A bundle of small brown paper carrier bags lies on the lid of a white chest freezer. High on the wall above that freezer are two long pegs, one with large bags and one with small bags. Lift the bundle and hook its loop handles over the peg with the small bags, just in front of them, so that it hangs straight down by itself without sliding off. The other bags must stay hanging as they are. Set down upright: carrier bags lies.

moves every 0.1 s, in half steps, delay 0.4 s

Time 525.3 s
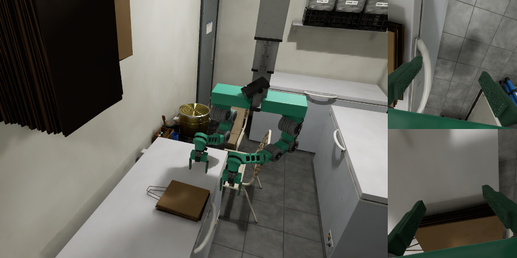C530 R517789598500600500595500469104e565762672 L564789547500600500595500469104e639749600

hold
B502503496
B507510485
B513521471
B520531456
B527539444
B532545434
B535550428
B537552424
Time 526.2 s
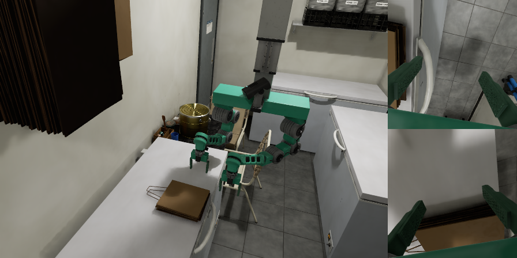C530 R518789599500600500593500463104e569762670 L563789545500600500593500463104e641749595

B537552424
B535549428
B532545434
B526538445
B520530456
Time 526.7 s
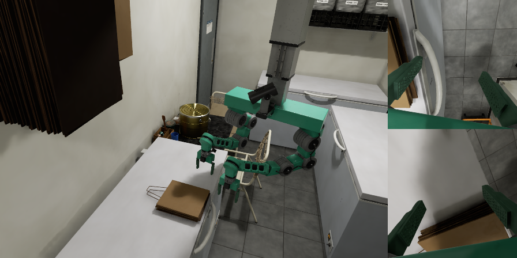C530 R529789597500600500581500441104e594762655 L559789533500600500581500441104e646749565

B513521470
B507511485
hold
hold
hold
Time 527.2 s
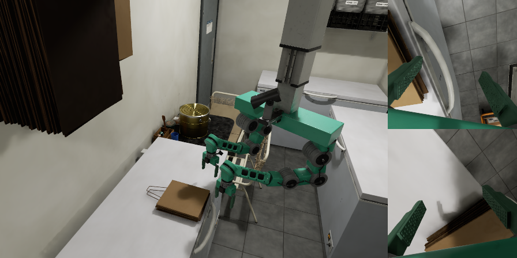C530 R536789593500600500567500426104e613762635 L553789525500600500567500426104e644749536

hold
hold
hold
hold
R491500496500492500460 L500502500504498505467
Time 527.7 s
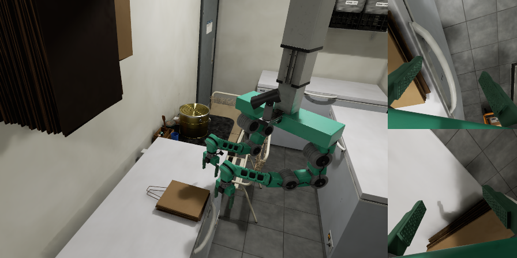C530 R537789594500600500566500425104e615762633 L552789525500600500566500425104e643749533

R479500492502482499460 L502502499508496514500
R460502485504466501460 L504504501516492525500
R446502478505454503500 L505504503522490533500
R434502475507446502500 L505506503528488540500
R430500473507442502460 L505508503529486544500
R428502473507440502460 L503510503530486545500
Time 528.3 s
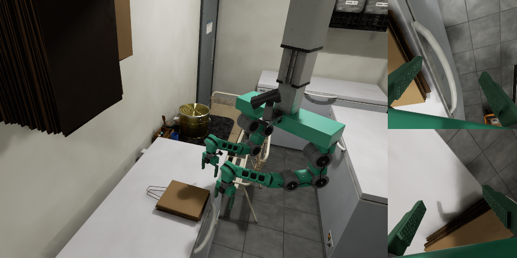C530 R535789593500600500570500429104e613761632 L552789525496600502567505426104e645751533

R428502473506440505460 L502512506532486545500
R428502473506440505460 L502514506532486547500
R425500472507440504460 L501516504532486547500
R425502472507438502460 L501518504530486547500
R425502472507438502467 L499520504530486547500
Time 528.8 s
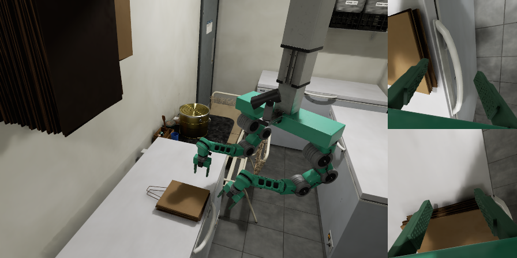C530 R519790587498600506594503466070e599759625 L553791526462590521566542438078e665761533

R425502472505440503500 L500524506530486547500
R427502471506440505500 L502530506532486547500
R425502470506438505500 L501532504532484547500
R425502470507438504500 L501534504532484545500
R425502470507440504500 L501536502529486544500
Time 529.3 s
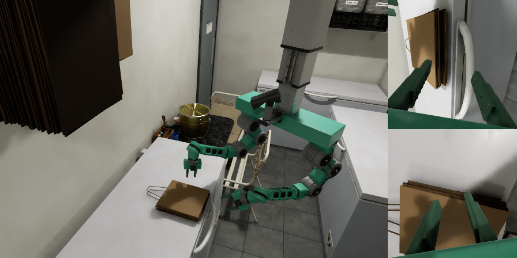C530 R502790580494599509598505517035e585757617 L553795527429561535548579461071e686768540

R422504469507442502500 L501536502526488540500
R415508464505442503500 L502530501520490532500
R408512462505444503500 L501522502515494523500
R403518460505448503500 L500510500508496512500
R405520461505454503500
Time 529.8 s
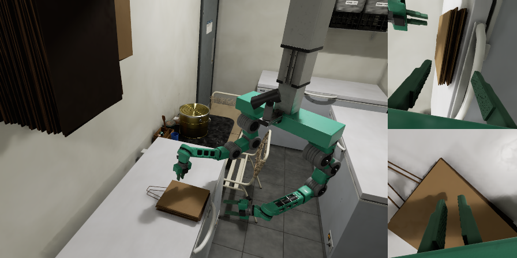C530 R484791573487599510577504564020e572754610 L554802528409520535517598489071e696773545

R422518469503466503500
R448512478501478504500
R474508489499488502500
hold
hold
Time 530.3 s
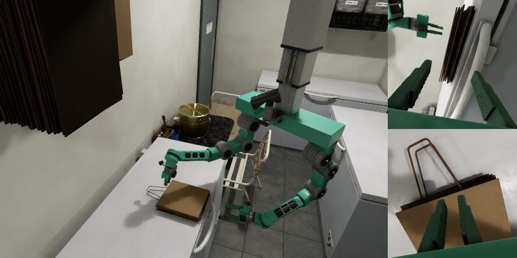C530 R462794564483598508541500591020e556748602 L554807528405500531500600500071e697777545

hold
hold
R494512502 L492502502
R489526505501502502500 L485504506
R488546508 L476506509500502500500
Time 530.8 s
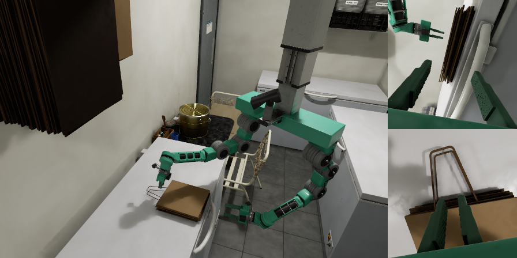C530 R455796561481598506532500595020e551746600 L554807528405500531500600500071e697777545

R493556504 L472506510
R504556499 L471504508
R515542494 L476502509
R530524489 L477500507
R544510485 L478500509
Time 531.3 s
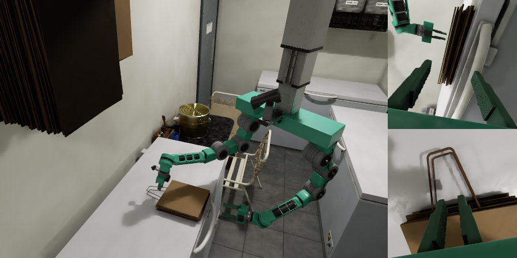C530 R453802562480598507533500595020e550748600 L551807529405500532500600500071e695778544

R559502481 L481498506
R572502475 L487500504
R583504472 L496502501
R585504471501498498500
R583504472
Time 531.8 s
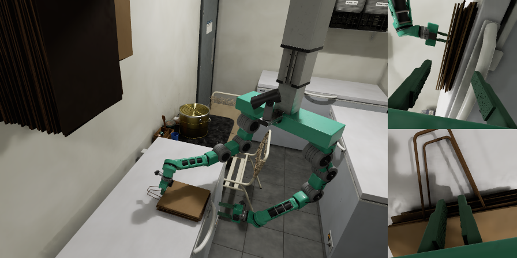C530 R459809560479598507533500595020e554753601 L545808531405500532500600500071e690779541

R580504473
R574504474
R565504479
R547502484500500500500
R532502489e518500505
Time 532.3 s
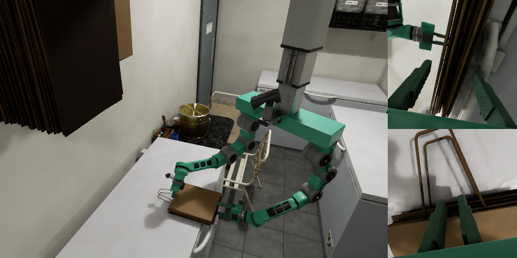C530 R478809553480598507532500595020e567758603 L543808532405500532500600500071e689779540

R517500495e509496504
Re502496501
hold
hold
R498486501 L500500500500500500460
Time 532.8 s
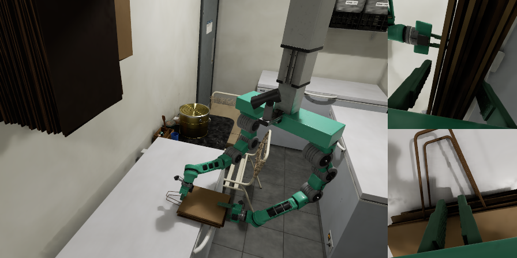C530 R490810549480598507532500595020e575761605 L543808532405500532500600500071e689779540

R496470501 L500500500500500500460
R492444502 L500500500500500500460
R492434507 L500500500
R497436526 L500502500
R506452550 L500502500500500500460
R519472578 L501502502500500500460
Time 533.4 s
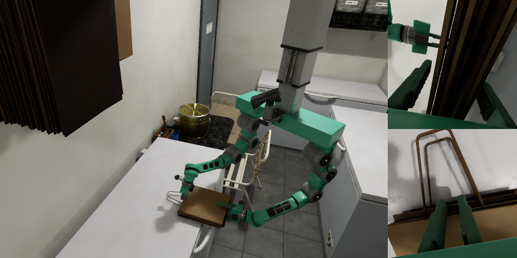C530 R490807549480598507531500595020e575759605 L543808532405500532500600500071e689779540

R526486597 L501500502500500500460
R529492606 L501500502500500500490
R527492607 L500498500500500500490
R527492607e554512543 L498488501500500500490
R527492607e552518537 L498476499500500500490
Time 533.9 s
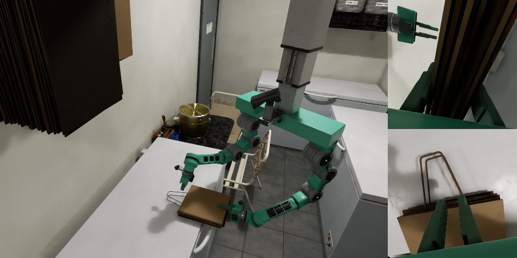C530 R491794558479598506531501595020e577757609 L543808532405500532500600500048e689779540

R527494609e553518532 L498460499501500502490
R527492607 L498446499501500504490
R526492605 L498444499502500506500
R526492603e548506513 L498454501
R523494585e537508506 L500474500
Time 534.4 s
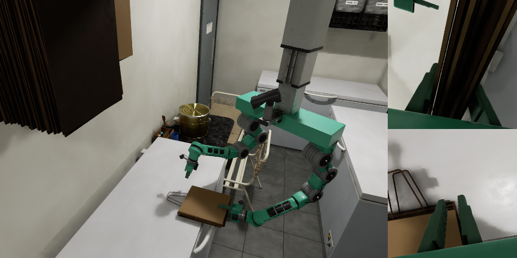C530 R498792584480598506531501595020e591760621 L544808532405502532501600499043e689779540

R516496562 L498486501
R508498533
hold
hold
hold
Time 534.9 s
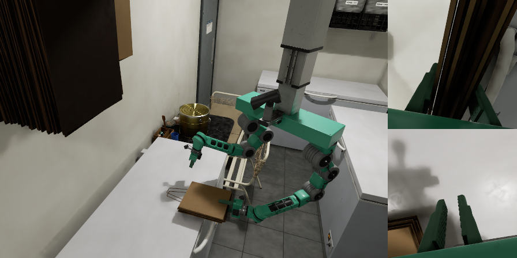C530 R504790609480598506531501595020e603762625 L544798532405502532502600499043e691778541

L499494498502500506500
L498494499502500508500 E502498
E514483
E538456
E568421
